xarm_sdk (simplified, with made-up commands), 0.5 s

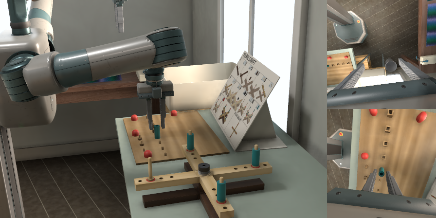R 493 -18 60, 0 0 -100, 100 1 0, 35. L 424 542 345, 0 0 -100, 0 100 0, 128. Base. Camera 267 -1494 673, 16 93 -34, 98 -18 -4
right.set_servo_cartesian([492.7, -17.5, 59.8, -179.9, 0.0, 90.5])
right.set_gripper_position(231)
left.set_servo_cartesian([424.4, 541.9, 344.6, -179.9, -0.1, -179.9])
left.set_gripper_position(850)
base.move(0.0, 0.0, 0.0)

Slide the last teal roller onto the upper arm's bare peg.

right.set_servo_cartesian([492.7, -17.0, 44.2, -180.0, -0.1, 90.5])
left.set_servo_cartesian([424.4, 541.9, 344.6, -179.9, 0.0, -179.9])
base.move(0.0, -0.2, 0.0)
